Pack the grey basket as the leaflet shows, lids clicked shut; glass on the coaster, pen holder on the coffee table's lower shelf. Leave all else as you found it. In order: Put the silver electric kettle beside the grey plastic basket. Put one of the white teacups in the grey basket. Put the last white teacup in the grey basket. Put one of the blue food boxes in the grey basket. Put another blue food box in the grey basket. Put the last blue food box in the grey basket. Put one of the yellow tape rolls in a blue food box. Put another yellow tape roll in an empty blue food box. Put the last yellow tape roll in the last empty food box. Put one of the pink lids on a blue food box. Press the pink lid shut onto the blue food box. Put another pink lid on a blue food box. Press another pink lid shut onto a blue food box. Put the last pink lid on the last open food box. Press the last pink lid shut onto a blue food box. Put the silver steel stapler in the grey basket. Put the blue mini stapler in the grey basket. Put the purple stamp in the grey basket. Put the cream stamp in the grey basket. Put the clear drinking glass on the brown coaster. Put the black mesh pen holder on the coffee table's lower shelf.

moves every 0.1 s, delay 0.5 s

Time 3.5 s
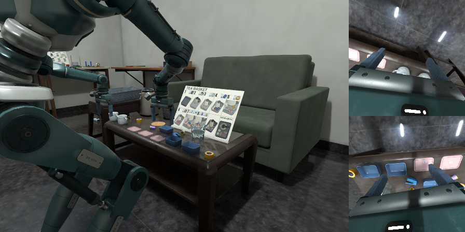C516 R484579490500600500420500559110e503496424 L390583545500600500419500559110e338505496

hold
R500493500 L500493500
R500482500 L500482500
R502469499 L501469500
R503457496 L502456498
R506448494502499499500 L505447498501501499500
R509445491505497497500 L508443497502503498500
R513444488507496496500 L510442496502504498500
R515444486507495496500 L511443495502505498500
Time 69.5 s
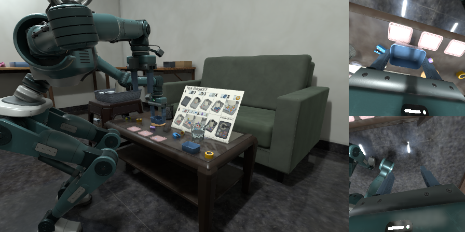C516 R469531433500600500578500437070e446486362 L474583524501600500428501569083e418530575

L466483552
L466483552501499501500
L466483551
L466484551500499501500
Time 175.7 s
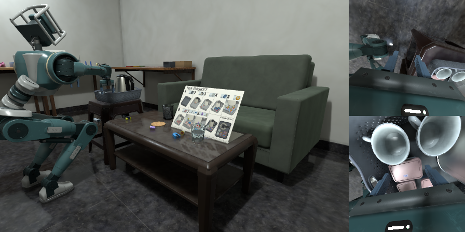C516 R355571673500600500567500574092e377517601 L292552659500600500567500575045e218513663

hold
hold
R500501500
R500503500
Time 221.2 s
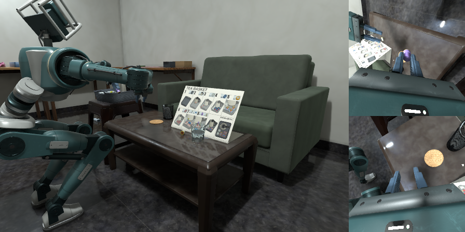C516 R448565553474581553590500544036e462520450 L401550592547578458443563553018e303520627

R553526475484519499500 L482502565511493515500
R552527474485518500500 L482504564510493515500
R549525476487515501500 L482506563509493514500
R544523479489512501500 L483510563508494513500
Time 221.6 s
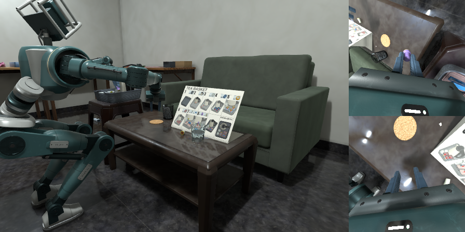C516 R473578542495594534599501513036e462518450 L393549620534591475427542554018e300513627

R536518483492509501500 L485517557506495511500
R526513489495506501500 L487523548505496507500e522502498
R515508494 L491526535503498504500e517505498
L496524519e510506498
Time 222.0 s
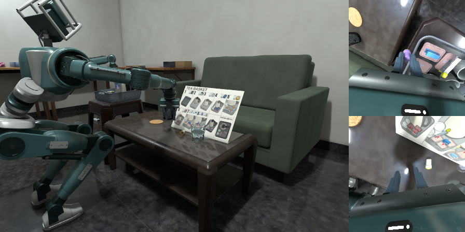C516 R496589531501599511599500484036e463521457 L385550648515599492415517549018e306508628

L500519507e505507499
hold
L501502501501500500500
hold
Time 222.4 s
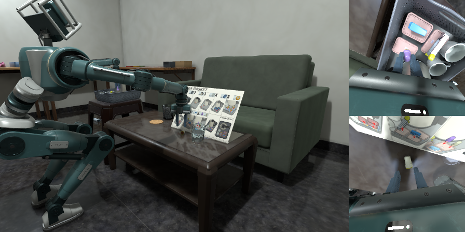C516 R510596524500600500596500472036e464523467 L378558671501600499410502544018e316508627

hold
L500502499
L500504499
L500505500
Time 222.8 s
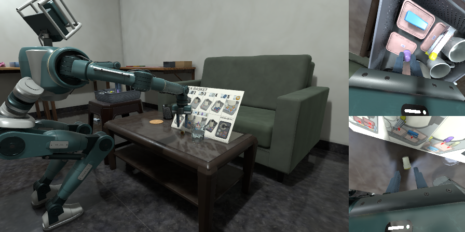C516 R511597524500600500596500472036e464524468 L378564674501600500410501544018e319510626

L500505500
L500505500500501500500
L500505500
L500505500
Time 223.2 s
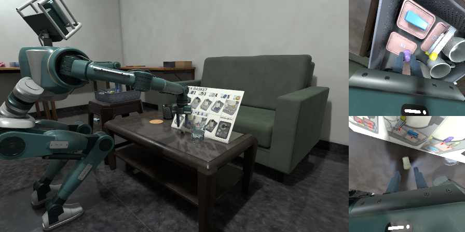C516 R511596524500600500596500472036e464524468 L378565674500600500410500544018e319510626

L500504500
L500503500
L500503500
L500503500
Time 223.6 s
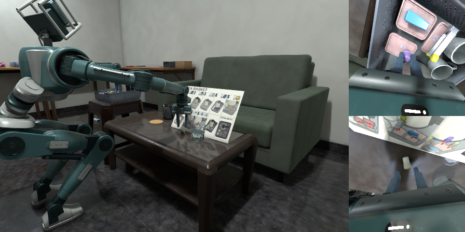C516 R511596524500600500596500472036e464524468 L378567674500600500410500544018e319511626

L500503500
L500503500
L500503500
L500500500
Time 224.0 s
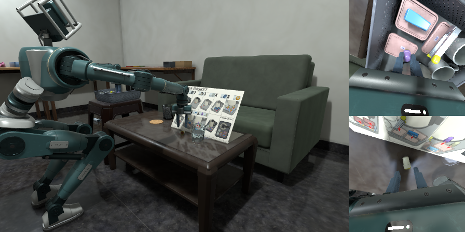C516 R511596524500600500596500472036e464524468 L378568674500600500410500544018e319512626

hold
hold
hold
hold
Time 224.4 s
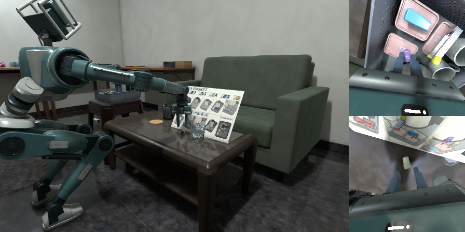C516 R511596524500600500596500472036e464524468 L378569674500600500410500544018e319513626

hold
L500500500500500500509
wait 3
R500501500 L500499500
R500507499 L500490499
R500514498500501500500 L499480497
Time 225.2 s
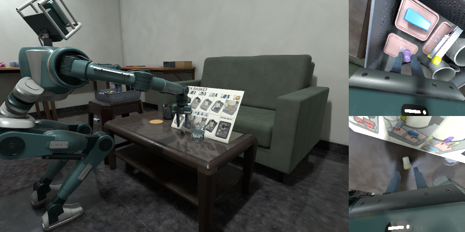C516 R511596524500600500596500472036e464524468 L378569674500600500410500544027e319513626

R501519498500502500500 L495477483
R501520499500502500500 L490479466
R500518500 L485483451500500501500
R500514499500500500497 L482487441e457495499
R500508499500500500496 L481490438
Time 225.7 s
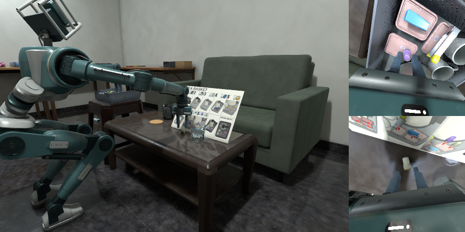C516 R511599523500600500596500472036e464524468 L378566674500600500410500544027e319512626

L481492437
R500500501500500500497 L481494437
L481494437
R500500500500500500497 L483494441
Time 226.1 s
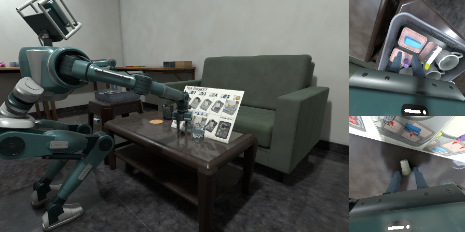C516 R511607523500600500595500470036e463528470 L373558657500600501410499545027e306509628

L484495447e489496497
R500500500500500500497 L488496459e495494498
L492498472
R500499500500500500497 L496499485
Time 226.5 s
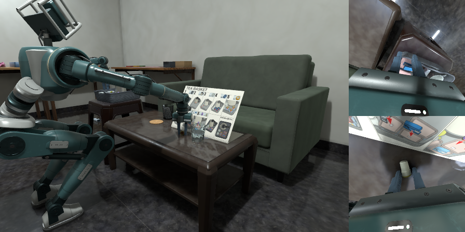C516 R511608523500600500595500470029e462529471 L365554630500600501410499544027e291508626

hold
hold
hold
hold
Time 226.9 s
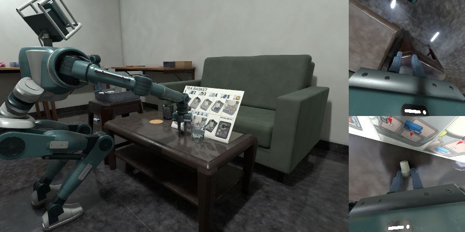C516 R511608523500600500595500470023e462529471 L359552610500600501410499544027e286507625

R497492501 L509498494498501497507
R492484504501499500500 L521495487496503493500
R480480511503496499500 L534492480492507485500
R465481518506492498500 L544490474487510479500
R456479523509489498500 L549487469483512474500
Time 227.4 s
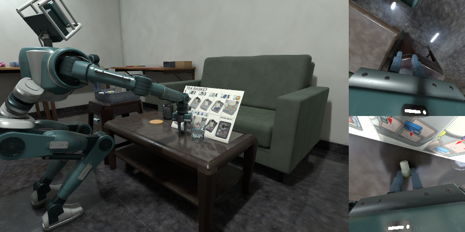C516 R511608523500600500595500470022e463529471 L358552607500600500410500544027e286507625

R451478525511487499500 L552485466480513472500
R449476527512485499500 L549484468480512475500e511515502
R449476527514483500500e498492485 L543486472483510480500e516513502
R448476528515482501500 L532489479489507486500
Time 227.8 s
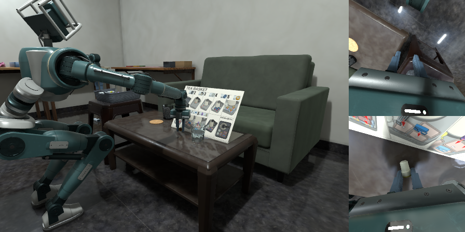C516 R507602525500600502596500473022e463527466 L367550602512599493414513549034e289507626

R447477528515481502500 L520493487493504492500
R447477527516480503500 L510497494
R447475527516480504500 L503499498499500499500
R446475526515481505500 L500500499500500499500
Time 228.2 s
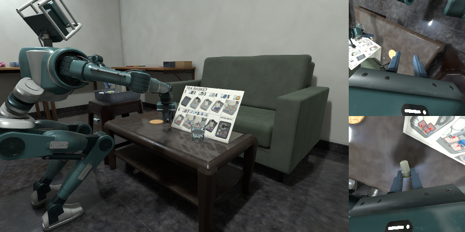C516 R486593536502598518600500492022e463524456 L388544588542582463437557553034e293513627

R446475526515481506500
R446475525514482507500e502504512 L500500500
R446475525513482508500e503503517
R446474524512483508500e502507522
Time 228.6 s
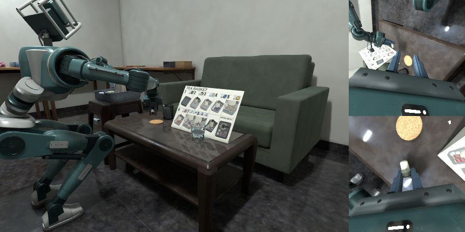C516 R463582548491591540598500521022e462522452 L398540582550571450449570549034e299517627

R447475523510485507500e501509526
R452478521508488506500e500508529
R459481518506491506500e500504526
R469485513504494504500e499503522
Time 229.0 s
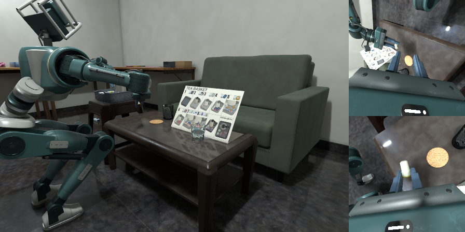C516 R439571560471579554588500548022e462524456 L398540581550571450450571549034e299517627

R480490509502496502500
R490496504
R497499501501500501500
hold
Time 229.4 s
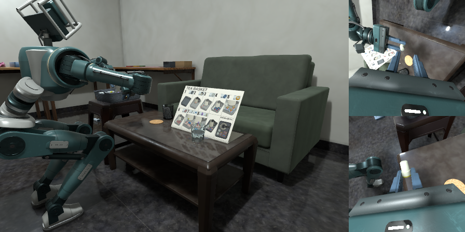C516 R416560570450567556575500567022e463527467 L398540582550570450450571549034e299517627

hold
L503506497
L507512494
L508514492
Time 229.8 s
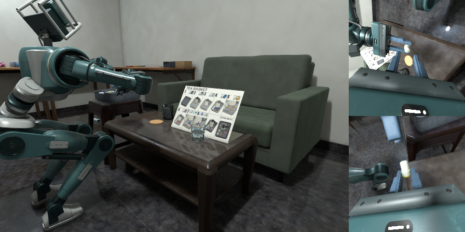C516 R406555574444562555570500572022e463528474 L398540582550571450450571549034e299517627

L508513492
L508512492
L508511493
L507510494
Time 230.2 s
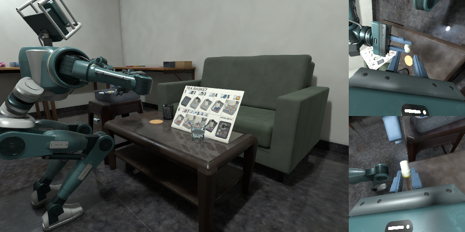C516 R406555574444562555570500571022e463528474 L399541581550571450450571549034e300517627

L506508494
L504505496
hold
hold
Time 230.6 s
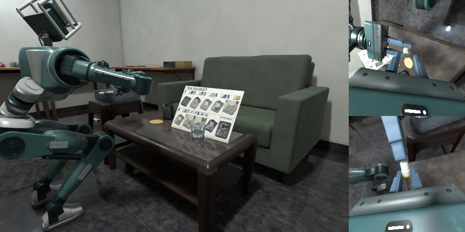C516 R406555574444562555570500571022e463528474 L402547577550570450450571549034e304520627

L500500501500500500497
hold
hold
L500500500501500500497
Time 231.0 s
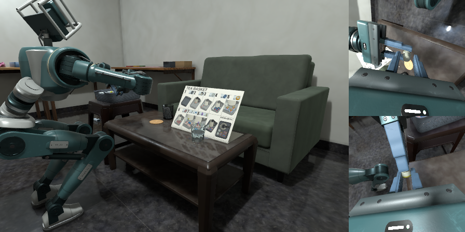C516 R406555574444562555570500571022e463528474 L405551575550570450450571549034e307522627

hold
L500500499500500500497
hold
L499500500500500500497
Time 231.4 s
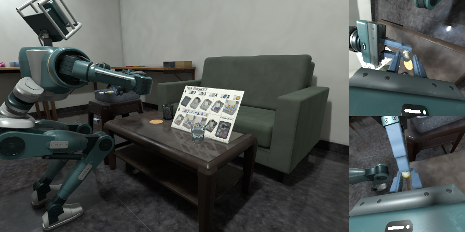C516 R406555574444562555570500571022e463528474 L405551575550570450450571549031e307522627

hold
L500500500500500500497
hold
L500500500500500500497
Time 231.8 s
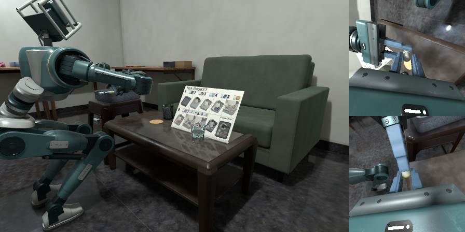C516 R406555574444562555570500571022e463528474 L405551575550571451450571550025e307522627

hold
hold
hold
hold
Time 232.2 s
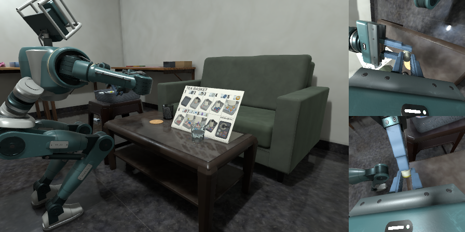C516 R406555574444562555570500571022e463528474 L405551575550571451450571550018e307522627

R500500500500500500511
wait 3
R504496497
R509490491
R514485486500500500540
R519483483500500500540
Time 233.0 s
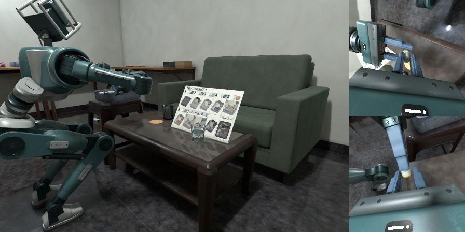C516 R406555574444562555570500571033e463528474 L405551575550571451450571550018e307522627

R526490480498500499540
R537501476497501497540
R545510473495502495540 L499499506500499501500
R550514470493502494536 L497497517501497502500
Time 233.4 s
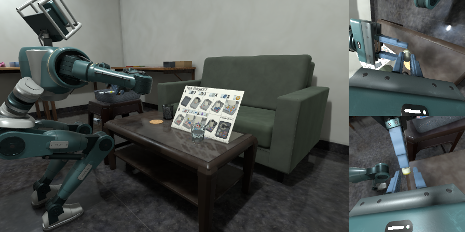C516 R408553572444562555570500571033e463527472 L405551575550571451450571550018e307522627

R552515469492503493500 L495495531504494504500
R554516468492503492500 L493494544506491507500
R554516468491503491500e496489481 L491493555508487510500e489481502
R553515468490504491500 L489493561509484512500e493479501
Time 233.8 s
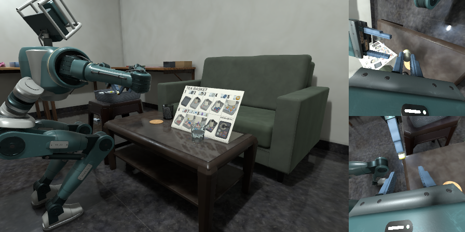C516 R422550562447565554571500570064e463524461 L405551575550571451449571550018e307522627

R553514468489504490500 L487492564509481515500e499481501
R554515467489504490500e499499496 L486494564509480517500e504481501
R554516467488504491500e499499496 L486496564508479518500e510482501
R553515467488504491500e500496499 L486496564507479519500
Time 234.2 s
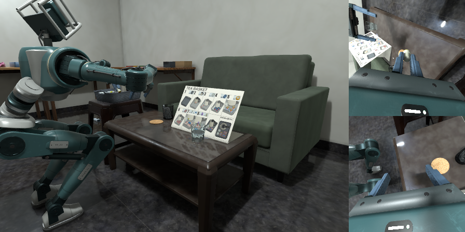C516 R445557548456576548574500567096e461521448 L402549591549578461438563548018e303518627

R554515467488504490500 L485500564505480519500
R554514467489504491500 L485503562504481518500
R553514467489504492500 L486509561503483516500
R553514467489503492500 L487517559501485514500
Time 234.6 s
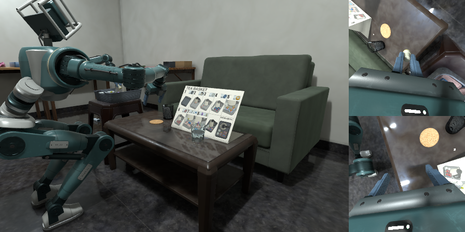C516 R469563533471588536578500563096e460518443 L396545619537592485414540533018e301510627

R553514468489503492500 L489526550501489510500
R554513468490503493500 L493535535501495506500
R551512470492503494500 L496536522
R545511473493502495500 L499530511e504510500
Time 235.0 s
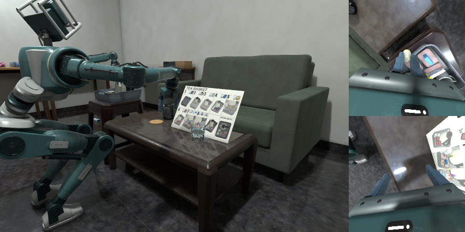C516 R493570518484596521582500558096e460517443 L390546647513599498401513507018e310504627

R537509479495501496500 L500518503
R527507486497501496500 L501508500
R516504492 L500502500
hold
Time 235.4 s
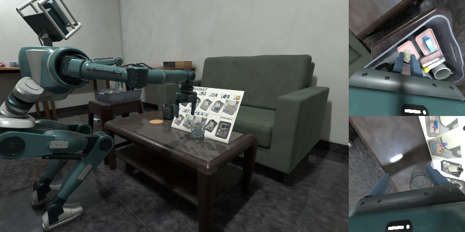C516 R516575503495600507584501554096e462517450 L385558666500600499400500493018e321506626

hold
hold
hold
L500501500
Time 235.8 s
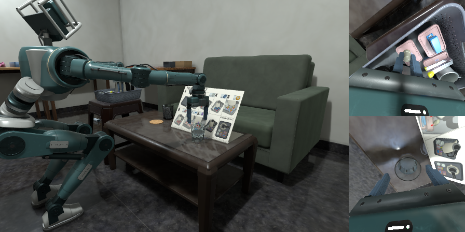C516 R530579494500600500586500552096e464518460 L385565668500600500400500494018e323509626

L501503500500499500500
L501505500
L501505500
L500505500
L500505499
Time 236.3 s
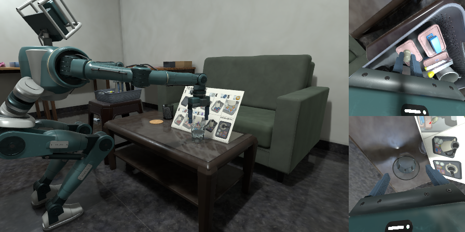C516 R531579494500600500585500552096e464518461 L385564668500600500400500494018e323509626

L500505500
L500504500
L501503500
L500502500
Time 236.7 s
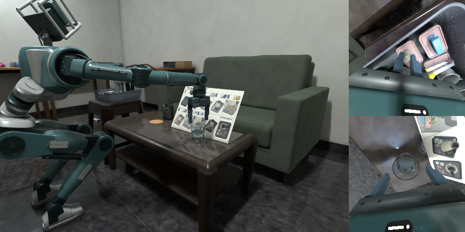C516 R531579494500600500585500552096e464518461 L385566668500600500400500493018e323510626

L500502500
L500502500
L500503500
L500503500
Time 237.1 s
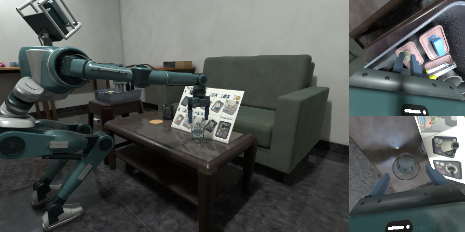C516 R531579494500600500585500552096e464518461 L385568667500600500400500493018e323511626

L500500500
hold
hold
hold
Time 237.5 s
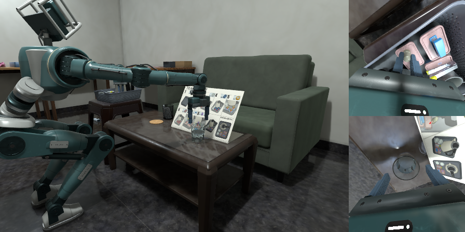C516 R531579494500600500585500552096e464518461 L385569668500600500400500493018e323512626

hold
hold
L500500500500500500509
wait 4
L500494500
L500484500
L500474500
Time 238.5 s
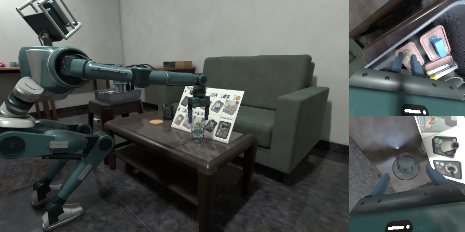C516 R531579494500600500585500552096e464518461 L385569668500600500400500493027e323512626

L500468500
L500469500
L500475500
L500485500
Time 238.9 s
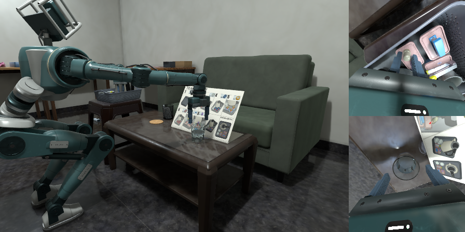C516 R531579494500600500585500552096e464518461 L385568668500600500400500493027e323512626

hold
L500499500
hold
hold
